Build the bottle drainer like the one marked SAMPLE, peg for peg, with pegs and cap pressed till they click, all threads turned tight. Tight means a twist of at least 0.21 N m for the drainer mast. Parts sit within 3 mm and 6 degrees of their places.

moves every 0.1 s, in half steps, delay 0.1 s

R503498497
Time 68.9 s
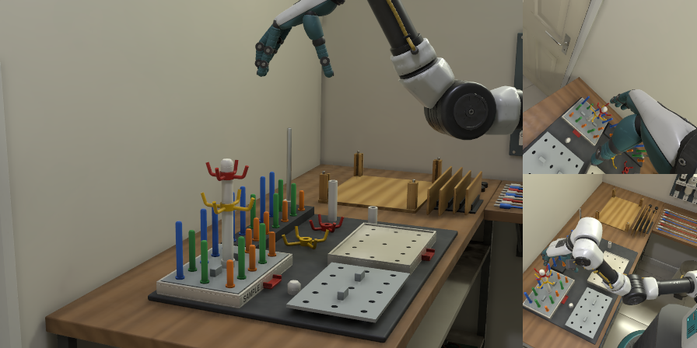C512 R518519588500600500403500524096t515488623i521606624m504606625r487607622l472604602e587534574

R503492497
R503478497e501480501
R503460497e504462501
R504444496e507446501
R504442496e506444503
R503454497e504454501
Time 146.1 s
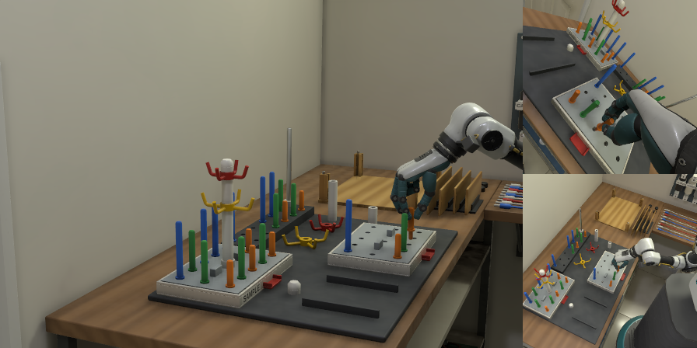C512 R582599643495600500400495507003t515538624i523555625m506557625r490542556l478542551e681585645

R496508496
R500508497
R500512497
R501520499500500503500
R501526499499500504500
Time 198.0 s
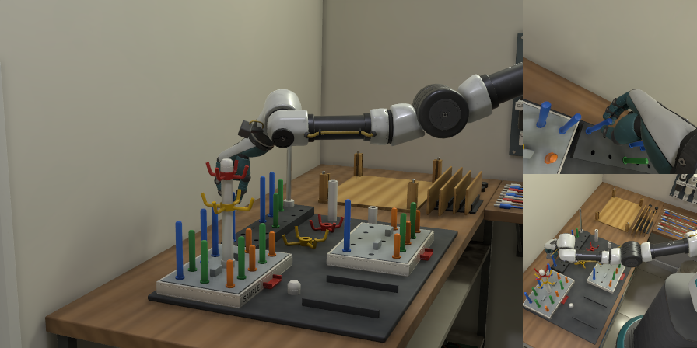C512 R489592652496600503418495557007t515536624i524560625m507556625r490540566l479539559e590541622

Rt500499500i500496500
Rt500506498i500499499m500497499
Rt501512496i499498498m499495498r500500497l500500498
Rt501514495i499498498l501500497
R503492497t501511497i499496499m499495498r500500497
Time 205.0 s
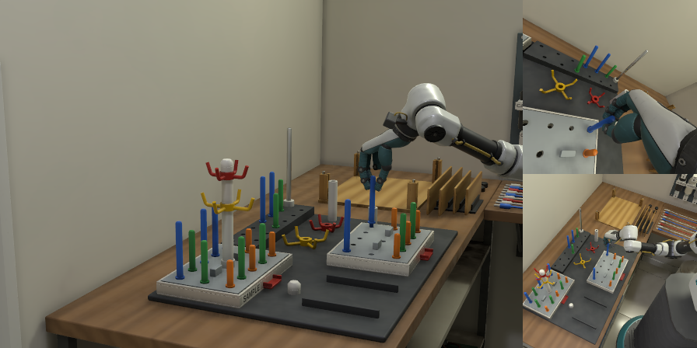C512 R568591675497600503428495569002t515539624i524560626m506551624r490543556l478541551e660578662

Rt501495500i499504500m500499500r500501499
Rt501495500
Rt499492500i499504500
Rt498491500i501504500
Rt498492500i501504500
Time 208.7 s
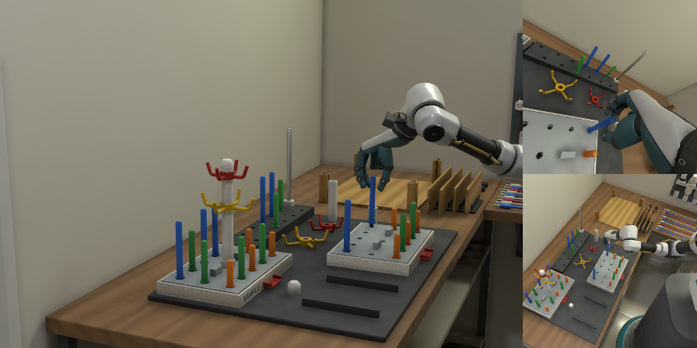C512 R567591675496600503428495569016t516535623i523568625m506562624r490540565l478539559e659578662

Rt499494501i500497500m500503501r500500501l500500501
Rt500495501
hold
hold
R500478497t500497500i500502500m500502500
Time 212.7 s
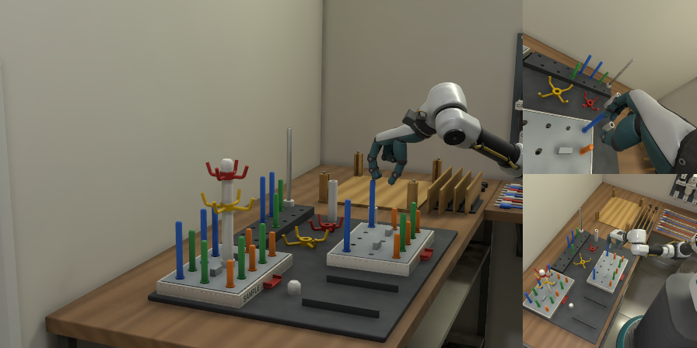C512 R572585673486598511430482569025t515526624i524565625m506567625r490540566l478539560e667579661

R489474500501496499500
R463478504500490497500
R434488509500484497500
R406498512501480493500
R389502513501478490500
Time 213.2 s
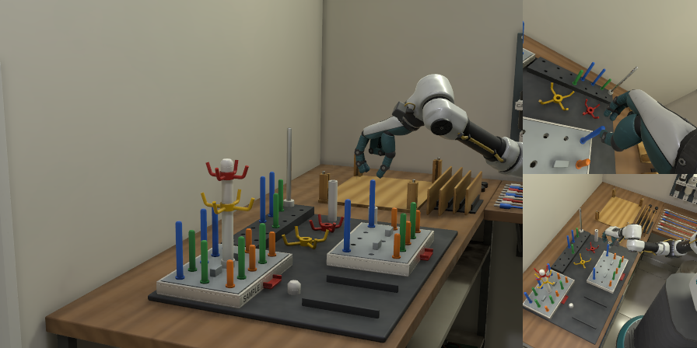C512 R563582675487599510424483563026t515526624i524567625m506567625r490540566l478539560e660578663

R380508508503474489500
R380514502504470487500
R381518500503466489500
R385520502503468491500
R391522504505470494500
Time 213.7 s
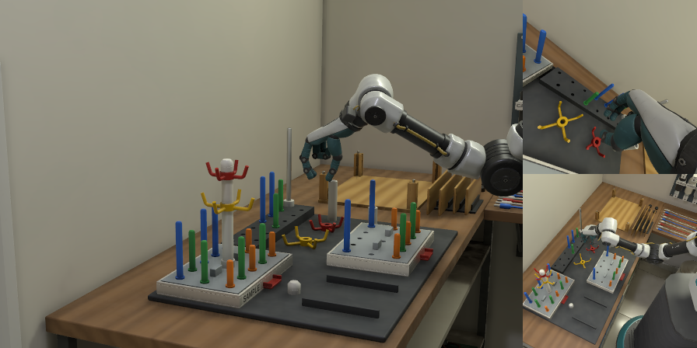C512 R531586677496599510408493539026t515527624i524567625m506567625r490540566l478539560e627574650

R397524504504474496500
R419520504503480497500
R443518502503486500500
R472522501
R492526500501498501500
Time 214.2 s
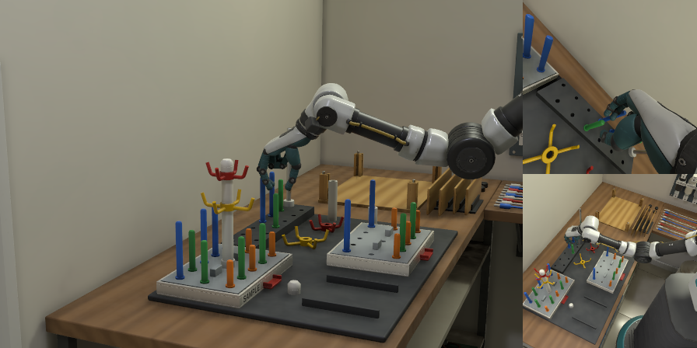C512 R513592678498599511403495524026t515527624i524567625m506567625r490540566l478539560e612565645

R501532499
R503534497
R503524497
hold
hold
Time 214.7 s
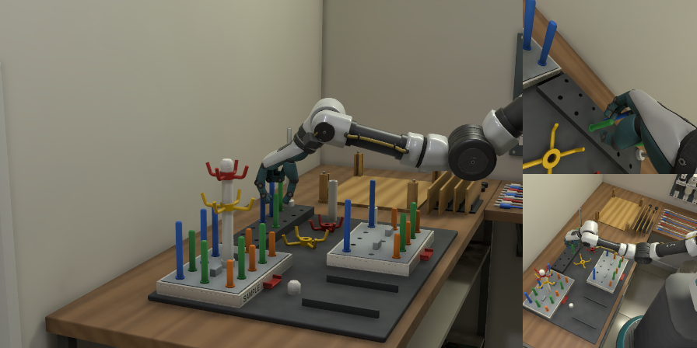C512 R512600678498599512403495524026t515527624i524567625m506567625r490540566l478539560e612566644

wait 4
R504494498
hold
hold
hold
Rt500504500i500495500m500496500
hold
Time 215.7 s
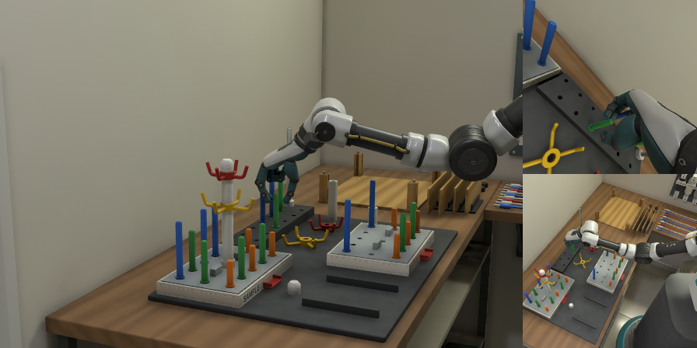C512 R513599678497599512403495524026t515527624i524567625m506567625r490540566l478539560e613566644

Ri500495500m500496500
Rt500503500i500495500m500496500
Ri500495500m500496500
Rt500503500i500495500m500496500
Rt500503500i500496500m500495500
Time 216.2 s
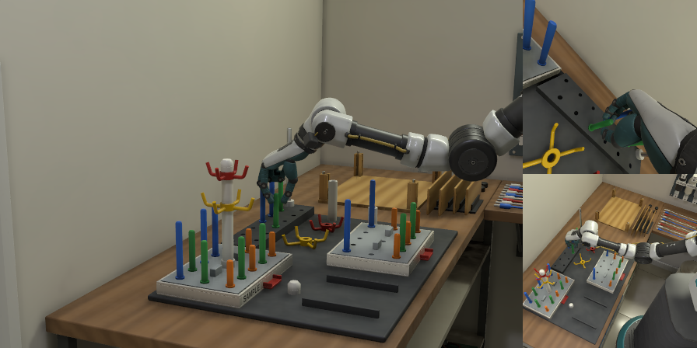C512 R513599678497599512403495524013t515532624i524559626m506560625r490540566l478539560e613566644

Rt500503500
Rt500503500
Rt500499500m501500500
Rt500505499i499496499m500497499r500500499l501500499
Rt501511496i499493497m500494497r500500497l501500497
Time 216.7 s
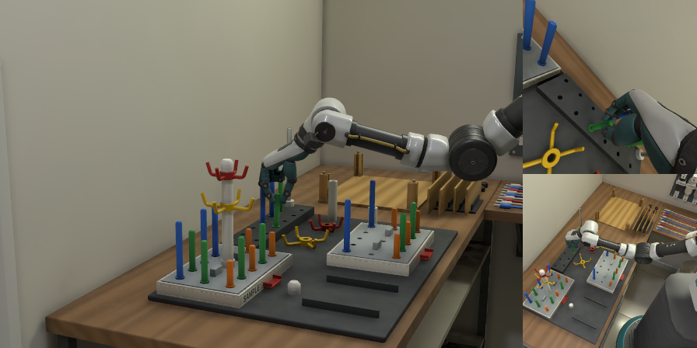C512 R513599678497599512403495524007t515534624i524555626m507557625r490540566l478539560e613566644

R501492499t501514495i499493497
R501476499t501514495i499493497m499493497r500500497l501500497
R504458496t501513496i498493498r500500497l501500498
R512450490500492500500l500500498
R525452480500484500500t501513496r499500497l500500498
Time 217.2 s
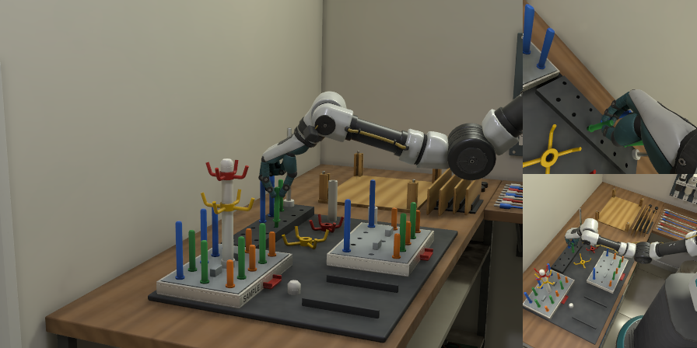C512 R513593677497599511403494523003t515536623i524554625m506555625r491540561l479539555e613566645

R547454462500474500500t501514495m500493497l500500498
R569452444500466500500i498492497r500500497l500501498
R582452434500464500500r500501497l500501498
R586454430499462499500l500501498
R587462425499462499500
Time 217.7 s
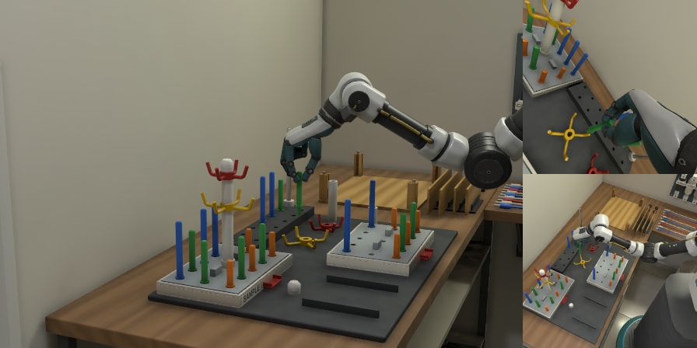C512 R527583667494599511400494499003t515536624i524554625m506555625r490541558l479540552e622571649

R586472424500462497500
R585484418500462497500r500501499l500501499
R583494416499460499500
R577510413499460499500
R568522410499460499500r499502499
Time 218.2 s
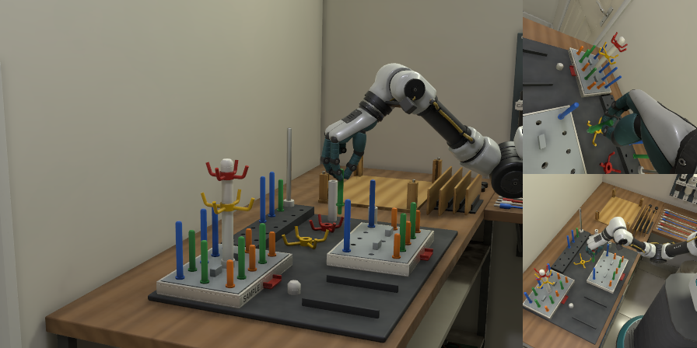C512 R550580645491599509407495463003t515536624i524554625m506555625r490542556l478542551e640579653

R557530411499464499500
R547534415499468499500
R534532435499478499500
R520528458499486499500
R509526479
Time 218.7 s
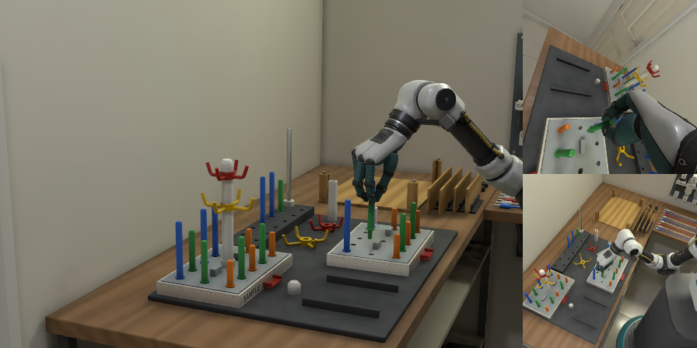C512 R560588628490599506418495443003t515536624i524554625m506555625r489543556l478542551e648586639

R503524491
R500516497
hold
hold
hold
hold
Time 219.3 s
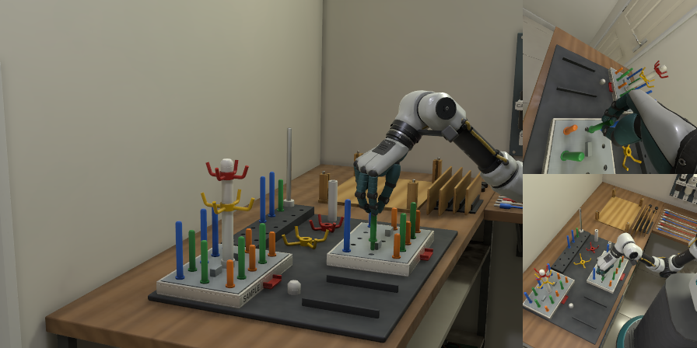C512 R561591627490599505419495442003t515536624i524554625m506555625r489543556l478542551e650587637

hold
hold
R500498497
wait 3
R497500494
R495502490
R495504490
R497502494
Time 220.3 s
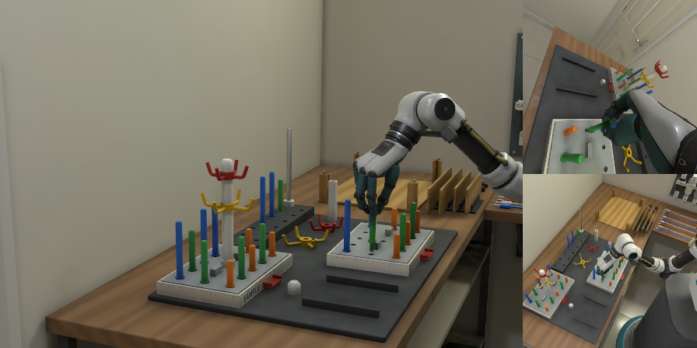C512 R560592626490599505419495442003t515536624i524554625m506555625r489543556l478542551e649587634

R500504497
R501510499
R500520500
R500524500497500500500
R500516500
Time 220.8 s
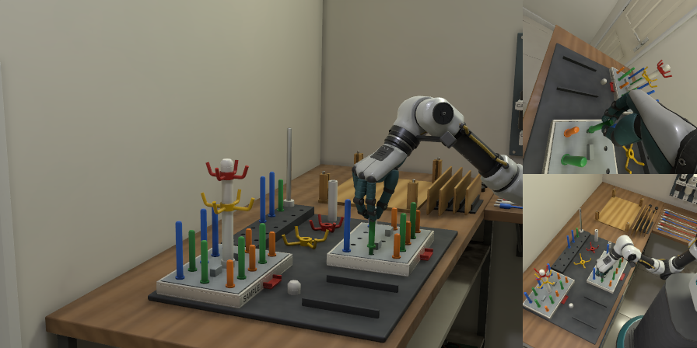C512 R559595626490599505419494442003t515536623i524554625m506555625r489543556l478542551e651588634

R503506500
hold
R500498497
hold
Rm499492496
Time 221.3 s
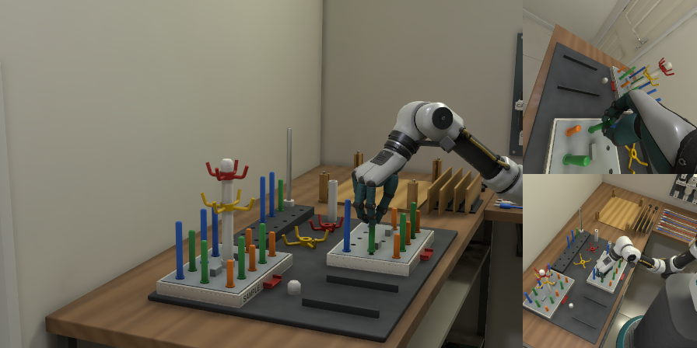C512 R560597626490599504419494442003t515536623i524554625m506555625r489543556l478542551e652588635

hold
Rt500507498i499496499m500496498
Rt501500500i501500500m501500500
R500496497t500498500i500502500m501502500
Rt500496500i500504500m500504500
Rt500490500i500513500m500512500r500499502l500499501
Rt500490500i501514499m500513500r501496503l501497503
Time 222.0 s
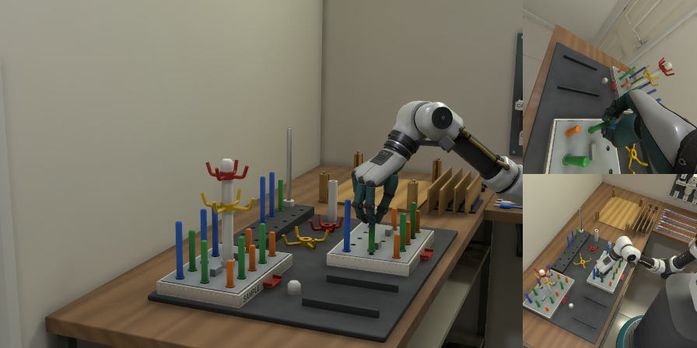C512 R560596626490599504419494442014t515531624i524559626m506560625r490543556l478541551e651588635

Rt500495500i500509499m500508500r500499505l501498505
Ri499503500m500502500r500499504
R501488499m500499500r500501505l500500502
R501470499i500499500l500501503
R501460501499500501500t500500501i500499500r500501503
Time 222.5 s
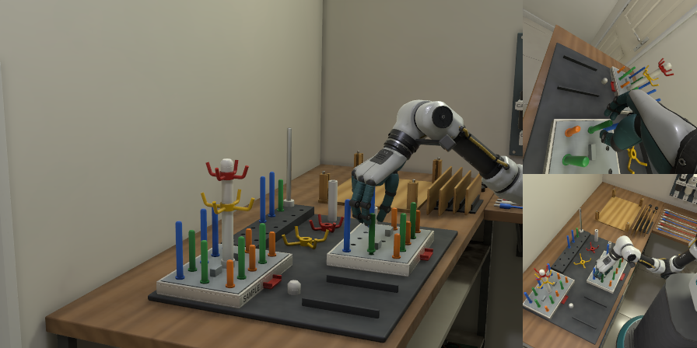C512 R560595626490599504419494442027t515526624i523568625m506568625r490541562l478539556e651588635

R504460507493500502500r500500502
R509474517486498503500l500500501
R515490525482498505500r500499501
R516500524482498505500r500499501
R512502517485500505500l501499501
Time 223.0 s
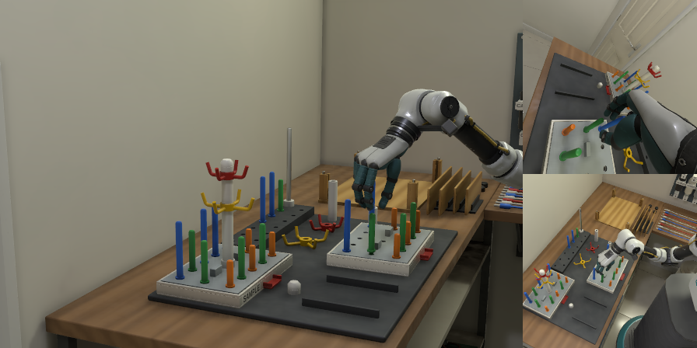C512 R562589631487599493420485442027t515526625i524567625m506568625r490541565l478540558e657581658

R506500505490500502500
hold
hold
hold
hold
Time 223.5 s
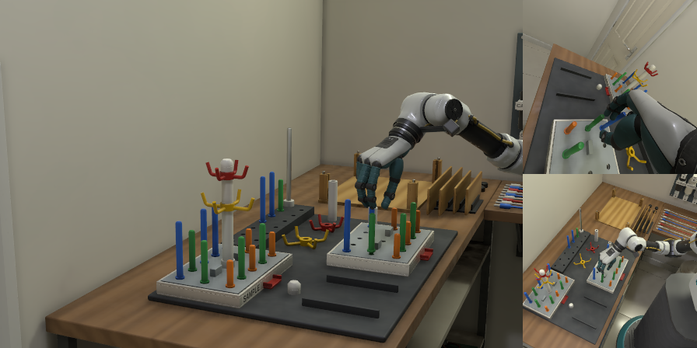C512 R562590631486598489420482443027t515526625i524567625m506568625r490540566l479539559e659578664

hold
hold
R501510499
R501520499
R503522500
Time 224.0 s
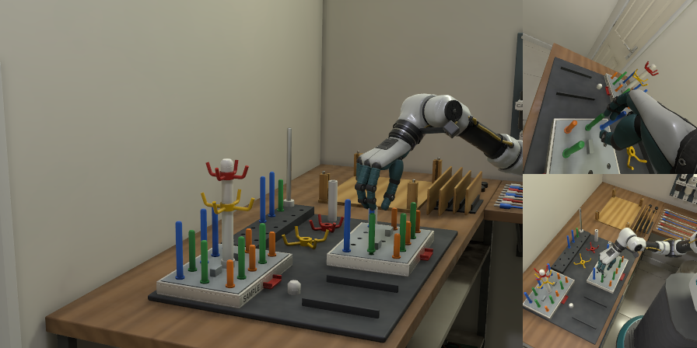C512 R563592632486598488420482443027t515526625i524567625m506568625r490540566l479539559e660578663

R501518501
R502524504
R500530503501500499500
R499532501
R500534500
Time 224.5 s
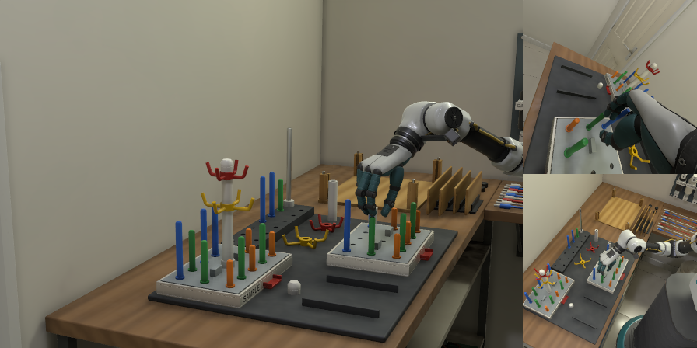C512 R563594632484598487421479443026t515526625i523567624m506568625r490540566l479539559e662578663

R501534501
R503530503i501501502
R502512504
R503496503i501502503
R500492500
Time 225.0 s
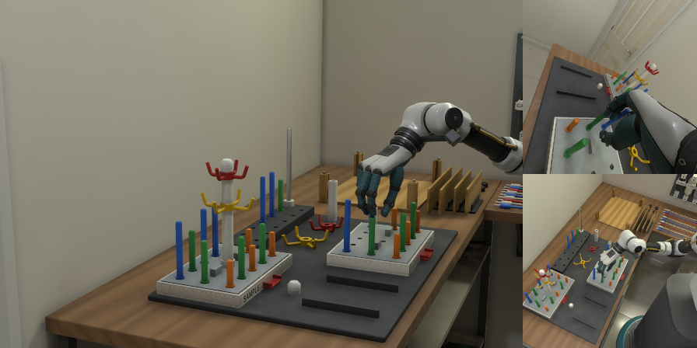C512 R563594632485598487420480443027t515526625i524567626m506568625r490540566l479539559e662577664

hold
hold
Ri500500499
hold
R500490500
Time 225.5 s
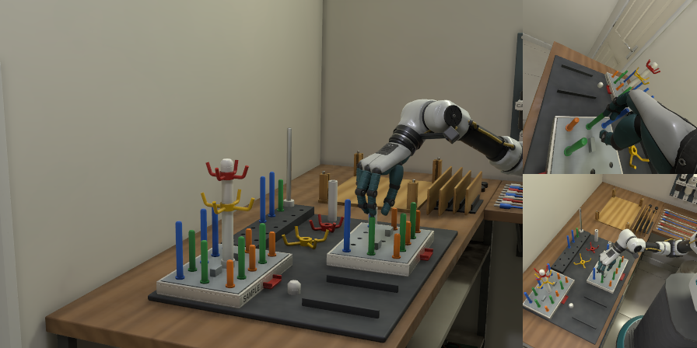C512 R563593632486598488420482443027t515526625i524568626m506568625r490540566l479539559e661578664

R497478503500498500500
R491468519
R481466540501500499500
R471468566501504499500
R463468583501508499500
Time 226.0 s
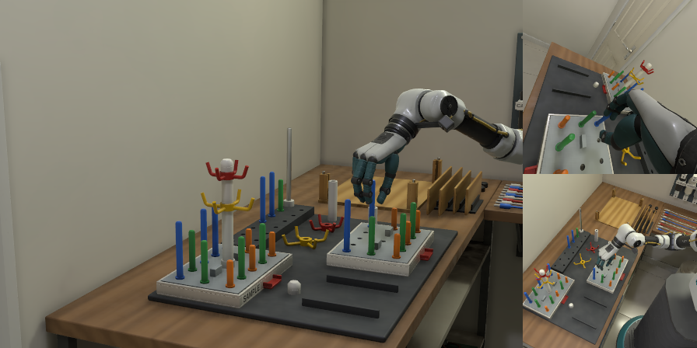C512 R560588638486598489420482442027t515526625i524568626m506568625r490540566l479539559e659572672

R457464595501512499500
R457462597503516497500
R456462596503518497500
R453462593503520497500
R450460593503522497500
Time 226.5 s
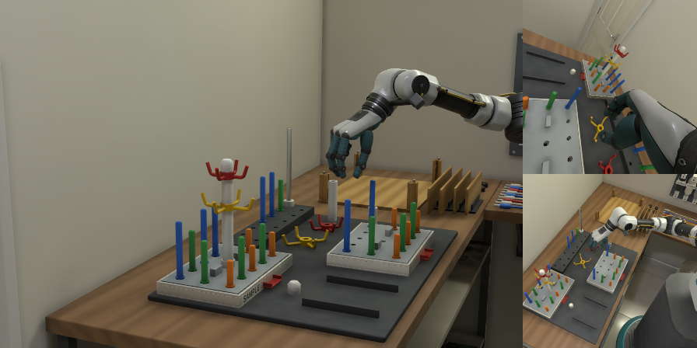C512 R548578665488599492412485454027t515526625i524568626m506568625r490540566l479539559e652553687

R447456591503526497500
R446456589504528496500
R446456589504532496500
R450462590503532494500
R455466597503530494500
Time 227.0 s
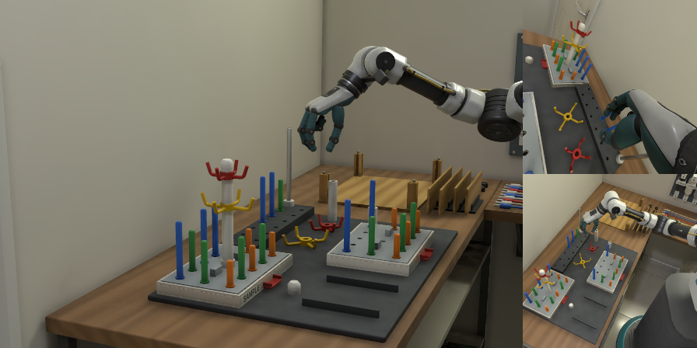C512 R535568688490599496403490477027t515526625i524568626m506568625r490540566l479539559e635552683

R460472600504526496500
R462476604504524496500
R467480601503522497500
R470480596503522497500
R476484587504520498500
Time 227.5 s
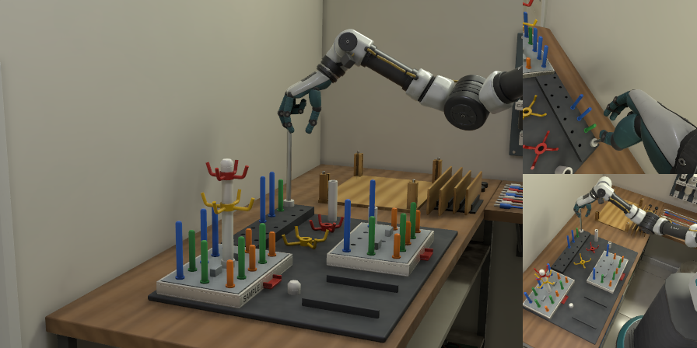C512 R526564712493600498400493495027t515526625i524568626m506568625r490540566l479539559e620545678

R481488570503516500500
R487496551503512500500
R494510527503508500500
R500524508
R503532497503502500500
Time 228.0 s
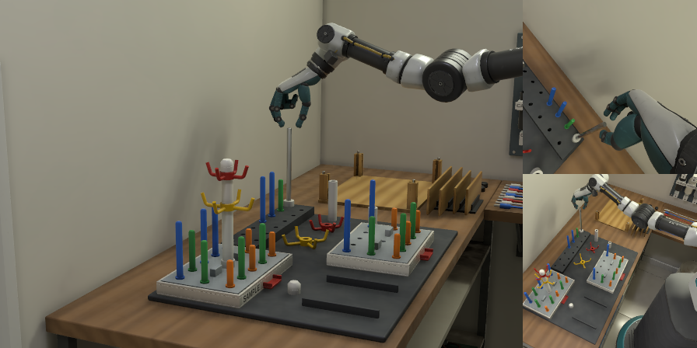C512 R521565726494600500400494506027t515526625i524568626m506568625r490540566l479539559e607529674

R504532496
R504518496
hold
hold
R504494496
hold
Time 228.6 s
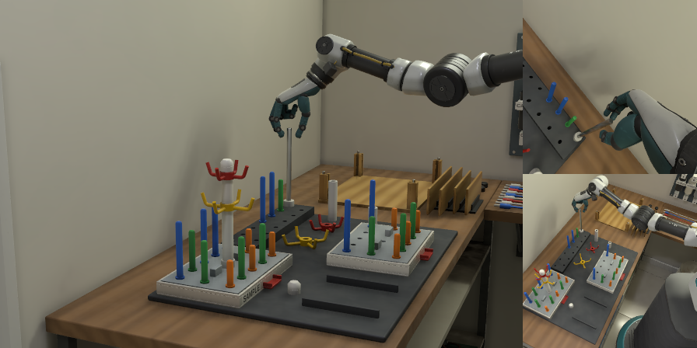C512 R521570726494600500400494507027t515526625i524568626m506568625r490540566l479539559e607531673

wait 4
R508494494
hold
R508496494
hold
R504496496
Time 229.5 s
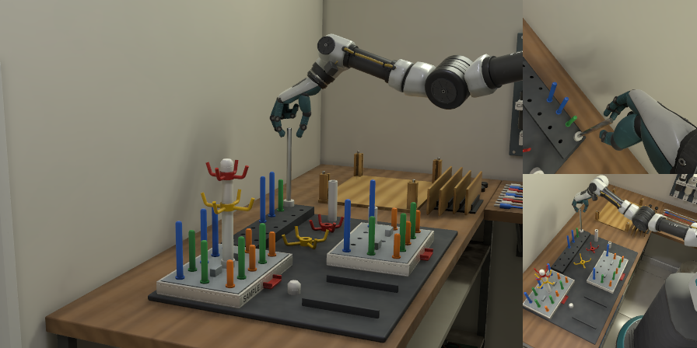C512 R522569726494600500400494507027t515526625i524568626m506568625r490540566l479539559e608533674

hold
Rt500506500i499494500m500495500
hold
Rt500506500i500493500m500495500
Rt500506499i500493499m500495500
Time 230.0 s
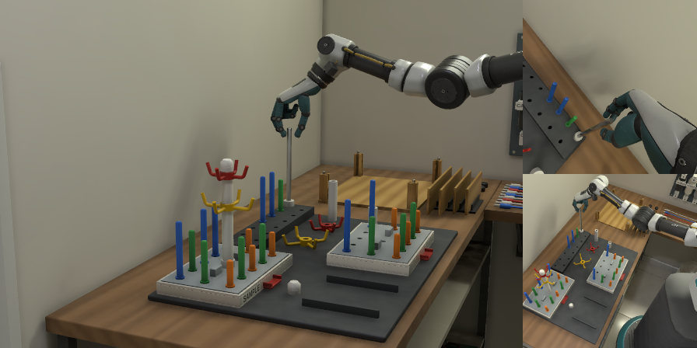C512 R522569726494600500400494507016t515532625i524562626m506563625r490540566l479539559e608533674

Rt500505499i500494499m500495500
Rt500505500i500494500m500495500
Ri500496500m500495500
Rt500498500i500501500m500495500
Rt500503499i499498499m500499499
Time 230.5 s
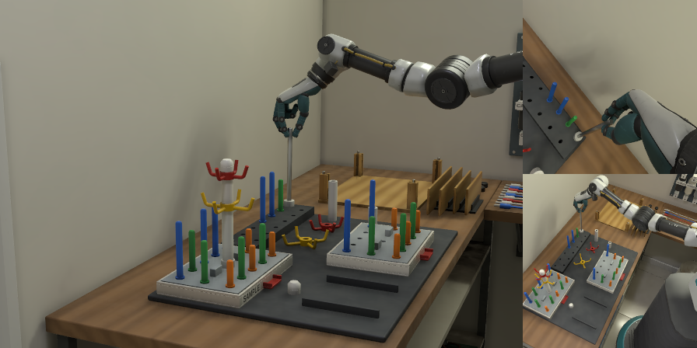C512 R522569726494600500400494507006t515536625i524556626m506557626r490540566l479539559e608533674

Rt501511496i499495498m500497497r500500498l500500499
Rt501515495i499493498m500497497r500500497l500500497
Rt501513496m500495498l501500497
R504486496t501511497r500500497
R504466496i498494498r500500497l501501498
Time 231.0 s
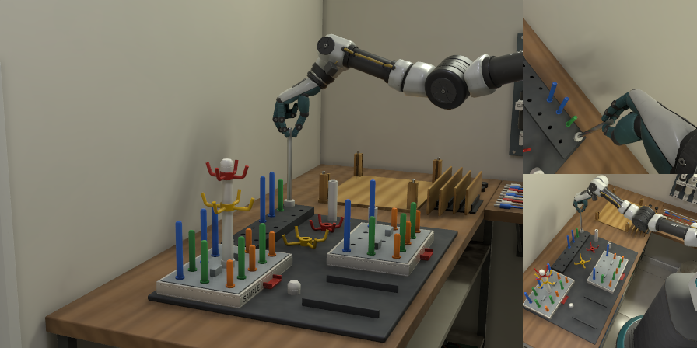C512 R522569726495600500400495507003t515538624i524555625m507557625r490540563l479539556e608533674

R507452490500496500500t501511496m499494497l500500498
R511450480500488500500r500500497l500500498
R520454461500480500500t502513495i498493497m499493497l500500498
R529458437500470500500t502515495i498492497m500493497r500501497l500501498
R536460413500464500500l500501498
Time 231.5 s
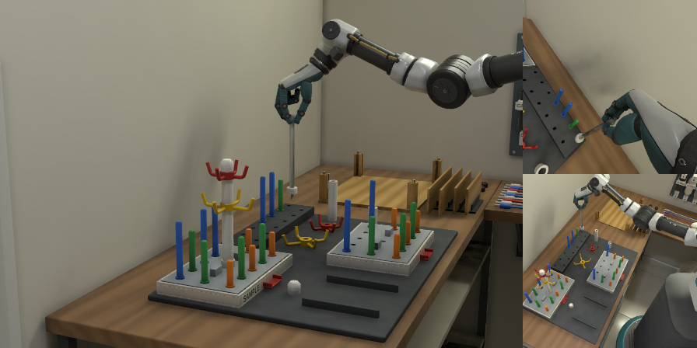C512 R525559719494600500400494494003t515538624i523554625m506556625r490540559l479540553e612535676

R537462397500460500500i499491497m500493497r500501498
R534464392500460500500t502515494l500501499
R527468390499460499500
R517472392499460499500i498493497m499492496r499501499l500501499
R504478394497458500500
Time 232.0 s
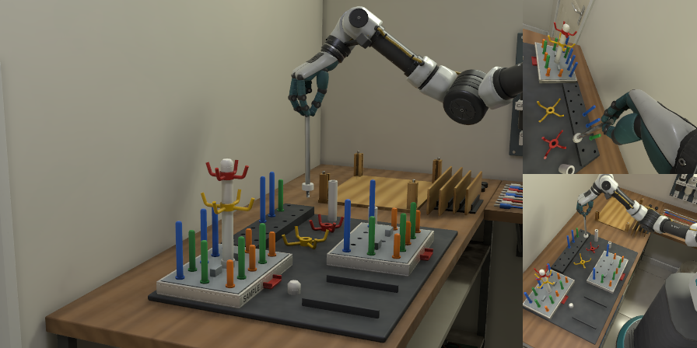C512 R531552697495600499407495464002t515538624i525553625m506557625r490541557l478541551e620542679

R494488395497458500500
R482494397499458499500r500502499
R472500399499460499500
R463504399500460500500
R460508399500460500500
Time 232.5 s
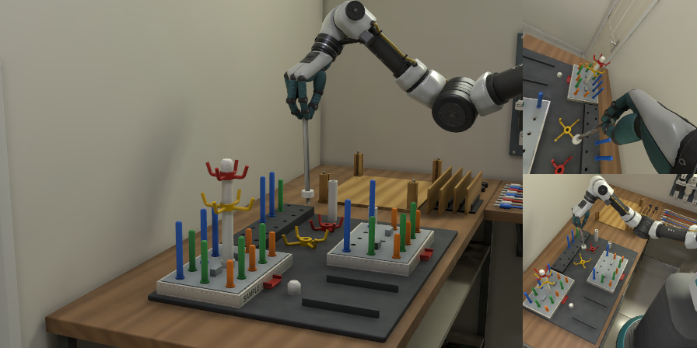C512 R527551671496600497425495434001t515539623i524553625m505557625r490543556l478542551e611544669

R462506398500460500500
R463504399500462500500
R468502403500464500500
R474502420500470500500
R483500440500478500500
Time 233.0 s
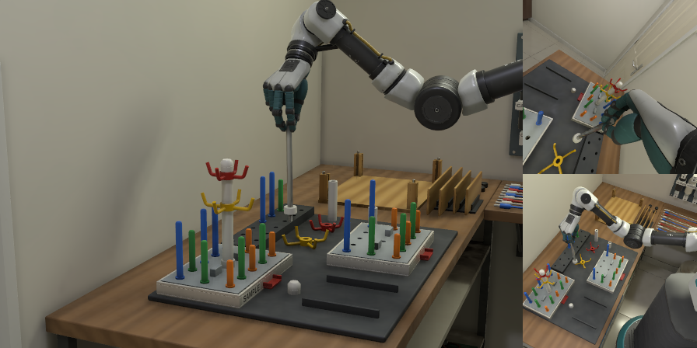C512 R518553647498600495451495413001t515539623i524553625m505557625r490543556l478542551e596541650

R491498463500488500500
R498496484
hold
R503496500500500503500
R503496497
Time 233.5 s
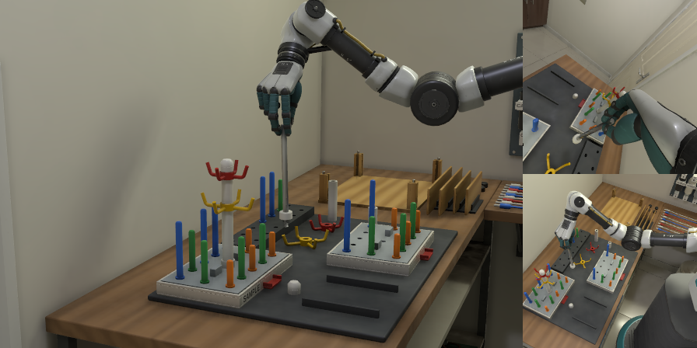C512 R516554641498600495458495410001t515539623i524553625m505557625r490543556l478542551e593538644

hold
Rt501513495i497493497m500491496
B493499499
B481498498
R510492501500500500500 B467497498
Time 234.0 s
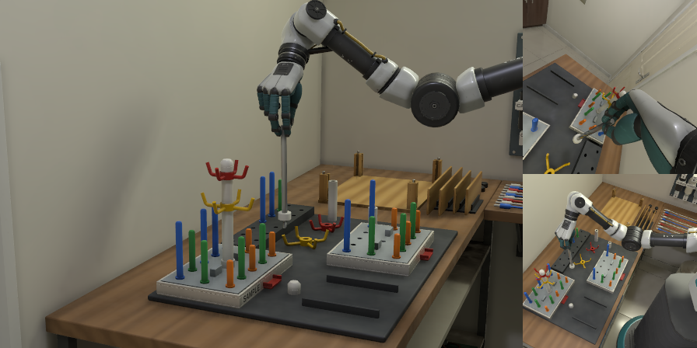C512 R517554641498600495458495410001t515539623i523553625m505557625r490543556l478542551e597539645

R518488501 B455496497
B445495496
B440495495
B439495495
B442495495
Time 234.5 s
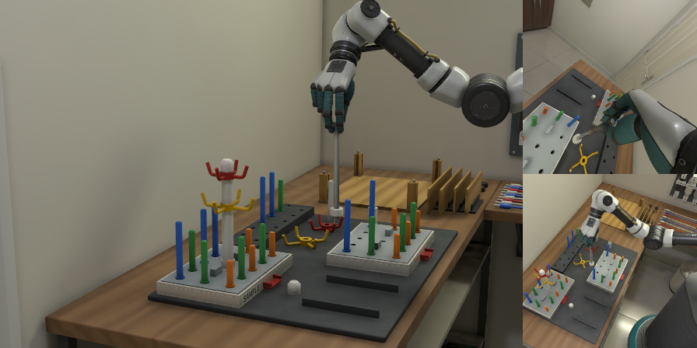C512 R547553646497600495456494410001t515539623i523553625m505557625r490543556l478542551e620539648

B448496496
B458497497
B470497498
B485498499
hold
